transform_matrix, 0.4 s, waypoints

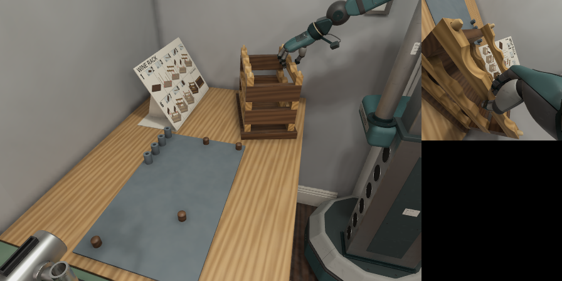R 125 497 1002, 33 14 -93, -30 95 4, 21, tips 15 28 125, 21 63 126, 4 64 125. Base. Camera -943 489 1403, 76 25 -60, 29 -96 -3
matrix: -0.896 -0.298 0.330 0.125 -0.264 0.954 0.144 0.497 -0.358 0.042 -0.933 1.002; gripper: 0.021; thumb: 0.015 0.028 0.125; index: 0.021 0.063 0.126; middle: 0.004 0.064 0.125
base: 0.000 0.000 0.000

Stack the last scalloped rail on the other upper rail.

matrix: -0.895 -0.298 0.331 0.125 -0.264 0.954 0.144 0.497 -0.358 0.041 -0.933 1.002; gripper: 0.038; thumb: 0.015 0.021 0.124; index: 0.021 0.073 0.126; middle: 0.004 0.073 0.125
